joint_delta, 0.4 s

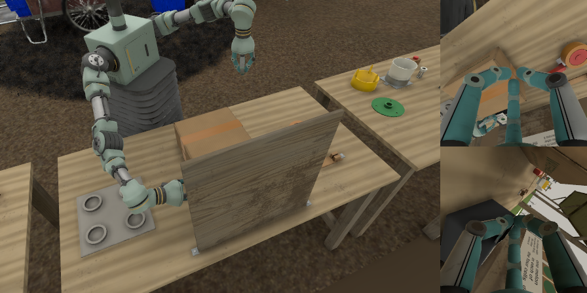R joints 55 43 -20 34 137 -92 -58, 669 -416 81, 58 74 -34, 21 27 94, 0, tips 0 -8 146, 6 4 146, -5 4 147. L joints 114 5 -97 45 -117 128 46, 610 64 300, 3 1 -100, 63 78 2, 10, tips 0 14 146, 11 -6 146, -11 -6 147. Torso joints 276. Base. Camera 1003 -880 921, -33 60 -73, 89 46 -2

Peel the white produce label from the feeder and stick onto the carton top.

R497509499526499504521502t500513493i485491489m515489489 L500500500502500500501501t500500500i500500500m501500499 B500500500
